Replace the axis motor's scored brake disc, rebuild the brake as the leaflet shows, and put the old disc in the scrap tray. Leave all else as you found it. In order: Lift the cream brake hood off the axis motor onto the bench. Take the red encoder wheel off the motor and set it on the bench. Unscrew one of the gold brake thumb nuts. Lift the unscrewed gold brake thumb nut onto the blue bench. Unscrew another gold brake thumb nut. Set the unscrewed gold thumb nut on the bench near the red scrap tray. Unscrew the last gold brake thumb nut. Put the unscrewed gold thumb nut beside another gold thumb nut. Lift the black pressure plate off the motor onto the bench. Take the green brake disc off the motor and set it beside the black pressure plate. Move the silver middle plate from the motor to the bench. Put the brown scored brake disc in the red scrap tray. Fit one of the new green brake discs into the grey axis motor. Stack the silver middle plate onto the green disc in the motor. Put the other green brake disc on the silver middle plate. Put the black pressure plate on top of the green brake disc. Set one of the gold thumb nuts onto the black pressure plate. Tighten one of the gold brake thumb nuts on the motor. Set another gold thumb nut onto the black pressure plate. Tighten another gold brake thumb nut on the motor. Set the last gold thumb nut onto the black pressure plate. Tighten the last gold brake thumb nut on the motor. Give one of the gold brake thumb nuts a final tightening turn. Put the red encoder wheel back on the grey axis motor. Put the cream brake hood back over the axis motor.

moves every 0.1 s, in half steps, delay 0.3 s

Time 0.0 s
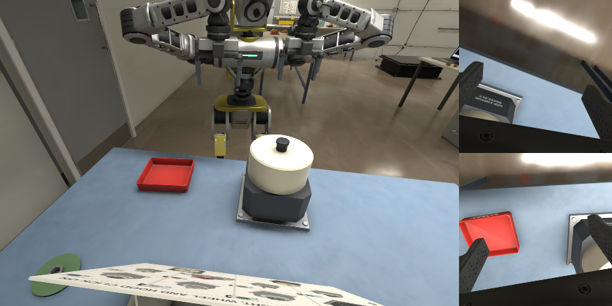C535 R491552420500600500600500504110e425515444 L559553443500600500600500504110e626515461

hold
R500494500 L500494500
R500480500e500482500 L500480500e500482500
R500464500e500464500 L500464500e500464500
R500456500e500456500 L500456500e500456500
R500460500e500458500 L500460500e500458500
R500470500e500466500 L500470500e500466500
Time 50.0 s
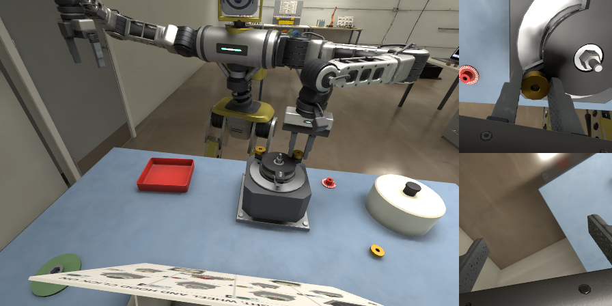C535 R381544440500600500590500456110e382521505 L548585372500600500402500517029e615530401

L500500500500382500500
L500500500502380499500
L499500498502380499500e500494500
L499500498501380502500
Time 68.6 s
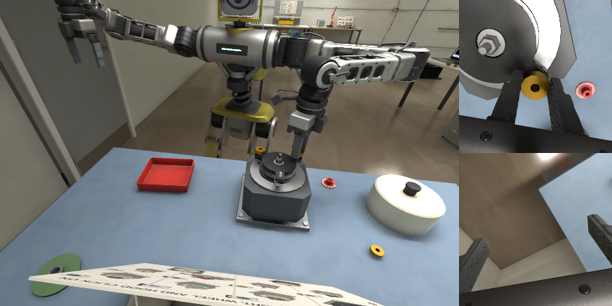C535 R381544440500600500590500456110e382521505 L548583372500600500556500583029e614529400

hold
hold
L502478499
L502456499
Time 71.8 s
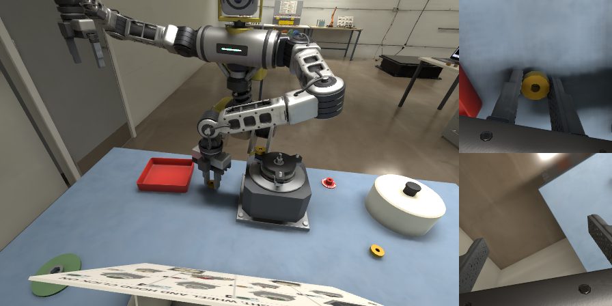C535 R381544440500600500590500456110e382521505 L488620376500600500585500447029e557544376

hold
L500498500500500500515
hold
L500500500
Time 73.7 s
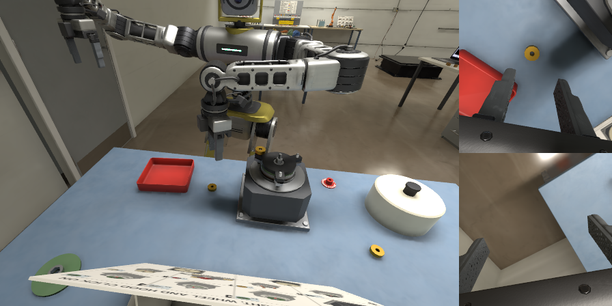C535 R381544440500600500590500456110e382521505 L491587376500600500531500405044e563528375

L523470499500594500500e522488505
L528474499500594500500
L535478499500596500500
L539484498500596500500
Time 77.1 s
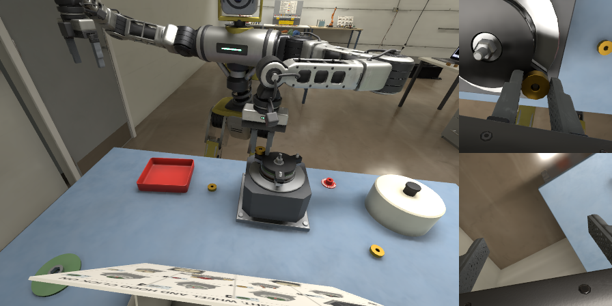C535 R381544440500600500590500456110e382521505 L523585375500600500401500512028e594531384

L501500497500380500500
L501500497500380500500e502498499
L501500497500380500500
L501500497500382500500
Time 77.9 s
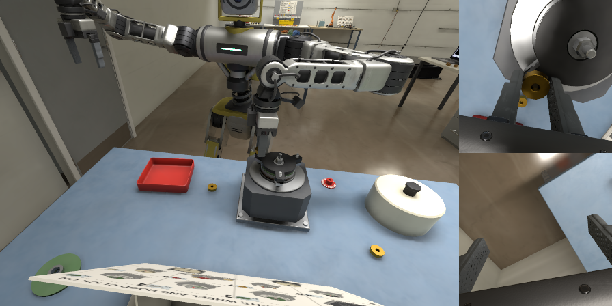C535 R381544440500600499590500456110e382521505 L523585375500600500499500400028e594532384

L501500497501380502500
L501500497501380502500
L501500497500380500500
L501500497500380500500e502496499
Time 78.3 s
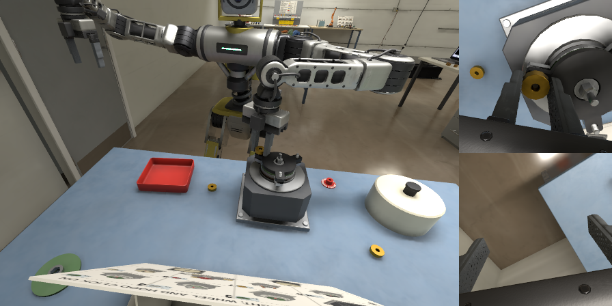C535 R381544440500600499590500456110e382521505 L523585375500600500584500446028e594531384

L501500497501380502500
L501500497501380502500
L501500497500380500500e502498499
L501500497500388500515
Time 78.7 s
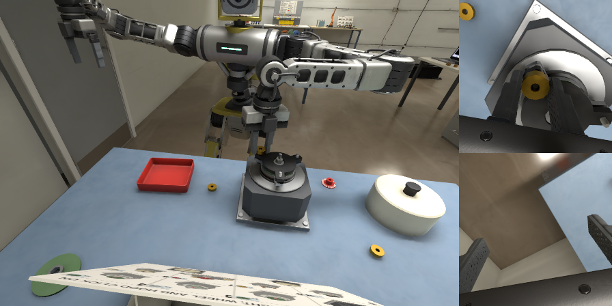C535 R381544440500600500590500456110e382520505 L523585375500600500595500532028e594531384

L501500497500430500511
L502500499500474500500
hold
L500500500500510500500
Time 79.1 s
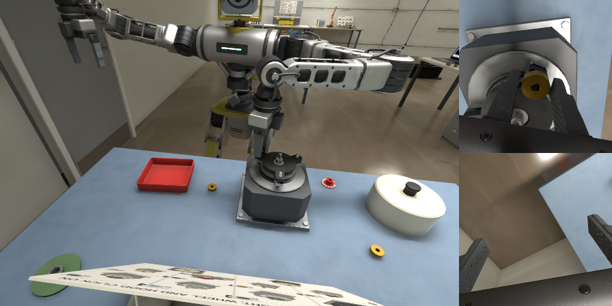C535 R381544440500600500590500456110e382520505 L523585375500600500546500589034e594531384

L500500500500550500500
Re501500502 L500500500500594500500e500496500
L500500500500616500500
L500498500500620500500
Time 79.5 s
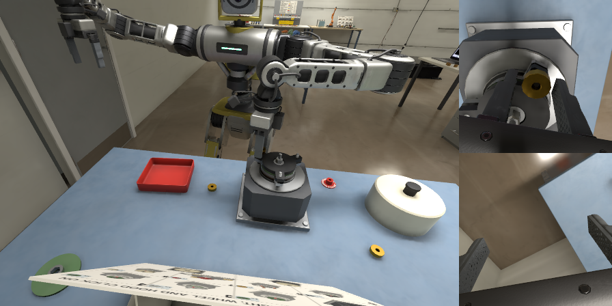C535 R381544440500600500590500456110e382520505 L523585375500600500538500592039e595531384

L500500500500620500500
L500500500498620501500e500500500
L500500500498618501500
L500500500499618498500
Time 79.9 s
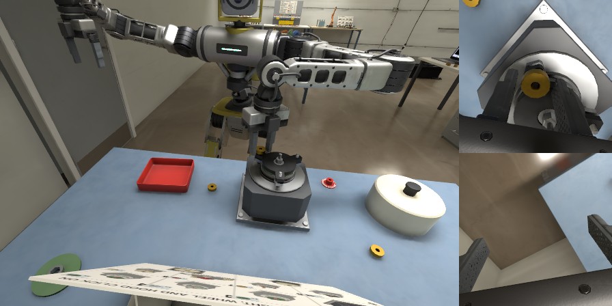C535 R381544440500600500590500456110e383520505 L523585375500600500592500538039e595531384

L500502500499620498500e498498497
L499500498500620500500
L500498500500620500500
L500500500500620500500
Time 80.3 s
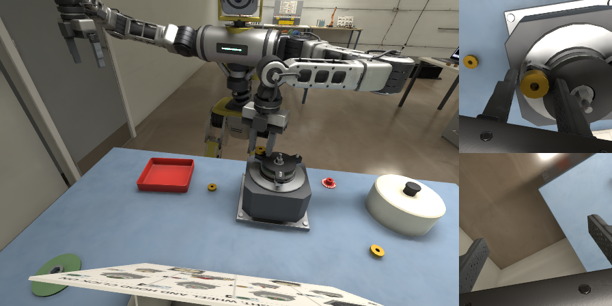C535 R381544440500600500590500456110e383520505 L523585375500600500582500442039e595532384

L500500500500620500500e502498499
L500500500500618500500
L500500500498618501500
L500500500498620501500e502498499
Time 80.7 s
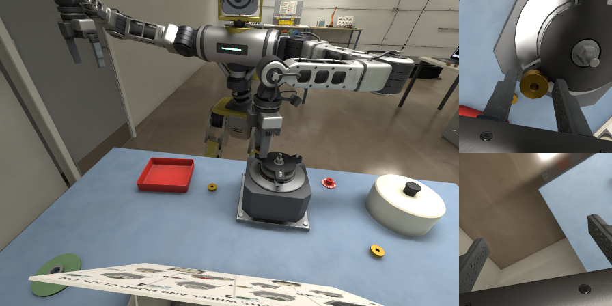C535 R381544440500600500590500456110e383520505 L523585375500600500505500400039e594532384

L500500500500620500500
L500500500499620498500
L500500500498620501500
L500500500498618501500e503498501
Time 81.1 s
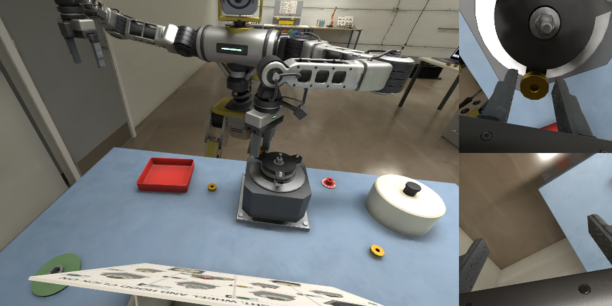C535 R381544440500600500590500456110e383520505 L523585375499600500425500434039e595531384

L500500500500618500500
L500500500500620500500
L500500500500620500500e499500498
L500500500498610501480
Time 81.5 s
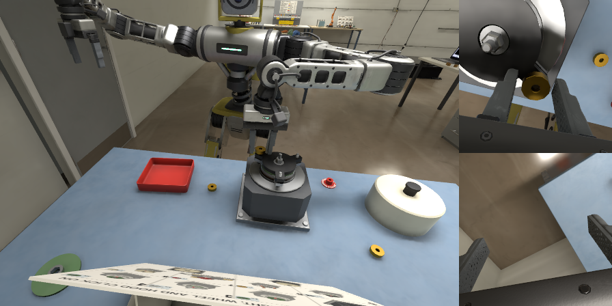C535 R381544440500600500590500456110e383520505 L523585375499600500400500506039e595532384

L500500500498570501500
hold
hold
hold
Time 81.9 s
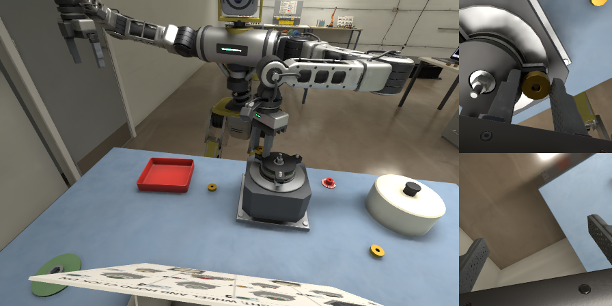C535 R381544440500600500590500456110e383520505 L522585375499600500446500584029e594532384

hold
L502500499502450499500
L502500499502400499500e502496499
L502500499500380500500
L502500499500380500500
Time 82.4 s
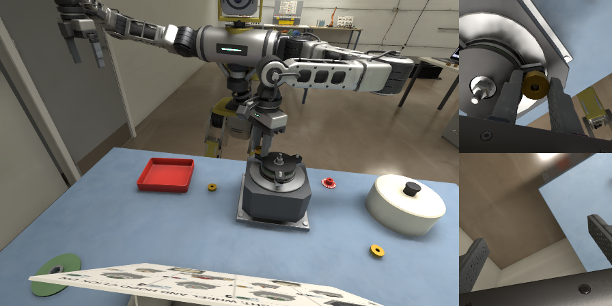C535 R381544440500600500590500456110e383520505 L522585375499600500446500584028e595532384

L502500499502380499500e502498499
L502500499502380499500
L502500499500380500500
L502500499500380500500e502498499
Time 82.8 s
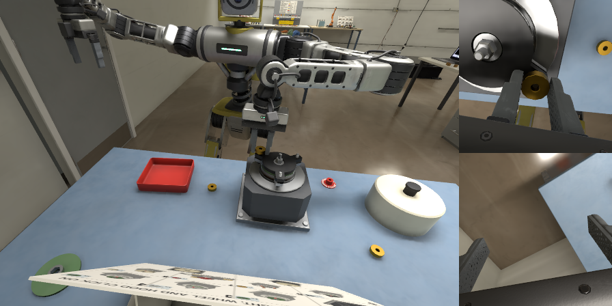C535 R381544440500600500590500456110e383520505 L523585375500600500401500512028e594532384

L500500500500380500500
L500500500500380500500
Re500502500 L499500498502380499500e500496500
L499500498500380500500
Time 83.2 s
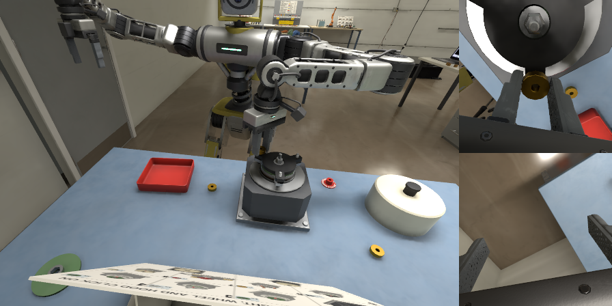C535 R381544440500600500590500456110e383520505 L523585375500600500429500430028e595531384

L499500498500382500500
L499500498501382502500
L501500497501380502500e500498500
L501500497500380500500
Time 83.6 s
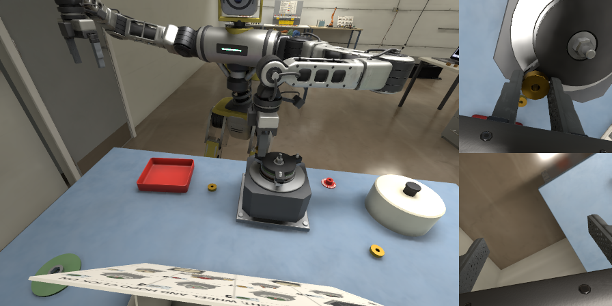C535 R381544440500600500590500456110e383520505 L523585375500600500511500401028e594531384

L500500496500380500500
L500500496501380502500e502498499
L500500496500380500500
L500500496500380500500
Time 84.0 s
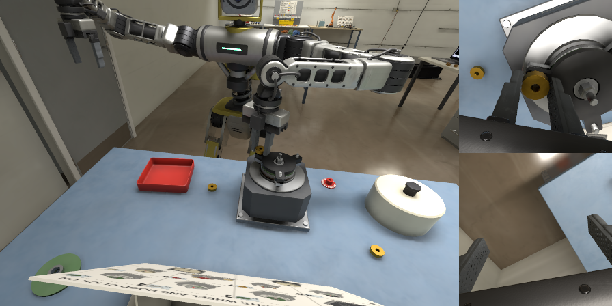C535 R381544440500600500590500456110e383520505 L523585375500600500584500446028e594531384

Re501500502 L502500496500380500500e503496501
Re500504496 L502500496500380500500
L502500496500380500500
L502500496500388500514
